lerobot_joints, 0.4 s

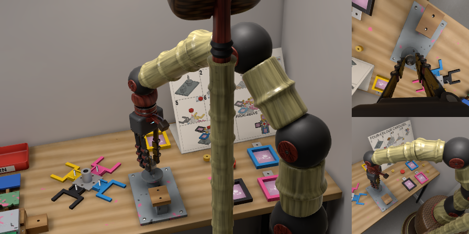R joints -38 3 30 93 0 54 1, 451 326 103, 0 0 -100, -59 80 0, 31. Torso joints 121. Camera -799 341 1059, 84 -7 -54, -11 -99 -5
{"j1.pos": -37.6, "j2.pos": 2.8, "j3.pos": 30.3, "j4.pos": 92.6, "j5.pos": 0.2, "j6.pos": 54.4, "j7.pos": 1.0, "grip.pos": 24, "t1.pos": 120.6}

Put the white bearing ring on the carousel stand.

{"j1.pos": -37.6, "j2.pos": 3.2, "j3.pos": 30.8, "j4.pos": 92.7, "j5.pos": 0.2, "j6.pos": 53.3, "j7.pos": 1.1, "grip.pos": 20, "t1.pos": 120.6}
